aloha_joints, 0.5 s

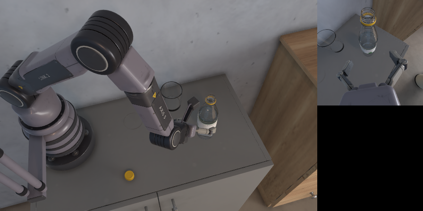R joints 34 49 117 -83 -43 2, 439 -139 153, 60 41 -69, 71 -67 22, 92. Camera 261 -516 853, 10 56 -82, 97 -25 -6
[0.601, 0.848, 2.043, -1.447, -0.744, 0.040, 1.00]

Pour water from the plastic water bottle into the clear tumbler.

[0.607, 0.917, 1.977, -1.511, -0.825, 0.326, 1.00]
